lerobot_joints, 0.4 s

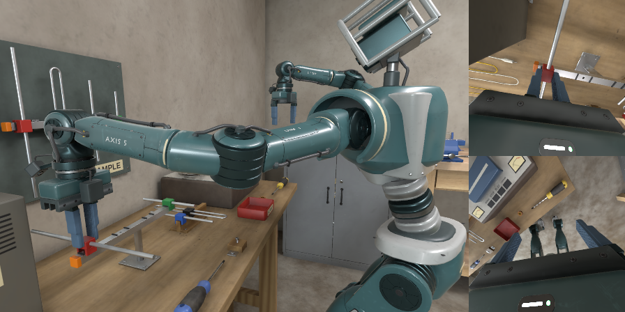R joints 121 24 -97 85 -62 98 -118, 457 -85 305, 0 0 -100, 0 -100 0, 110. L joints -5 84 21 58 76 -101 -9, 296 722 129, -1 -1 -100, 44 -90 0, 21. Torso joints 377. Base. Camera -249 823 366, 74 -65 -18, -67 -75 -2
{"right_j1.pos": 121.0, "right_j2.pos": 23.9, "right_j3.pos": -96.9, "right_j4.pos": 85.1, "right_j5.pos": -62.2, "right_j6.pos": 98.2, "right_j7.pos": -118.4, "right_grip.pos": 100, "left_j1.pos": -4.7, "left_j2.pos": 84.2, "left_j3.pos": 21.1, "left_j4.pos": 57.6, "left_j5.pos": 76.1, "left_j6.pos": -101.2, "left_j7.pos": -9.1, "left_grip.pos": 19, "t1.pos": 377.3, "forward.pos": 0.0, "left.pos": 0.0, "turn_left.pos": 0.0}

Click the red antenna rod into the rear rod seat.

{"right_j1.pos": 121.0, "right_j2.pos": 23.8, "right_j3.pos": -96.9, "right_j4.pos": 85.0, "right_j5.pos": -62.2, "right_j6.pos": 98.2, "right_j7.pos": -118.4, "right_grip.pos": 100, "left_j1.pos": -4.9, "left_j2.pos": 83.1, "left_j3.pos": 20.8, "left_j4.pos": 57.7, "left_j5.pos": 75.6, "left_j6.pos": -100.1, "left_j7.pos": -9.1, "left_grip.pos": 0, "t1.pos": 377.3, "forward.pos": -0.1, "left.pos": 0.1, "turn_left.pos": 0.0}
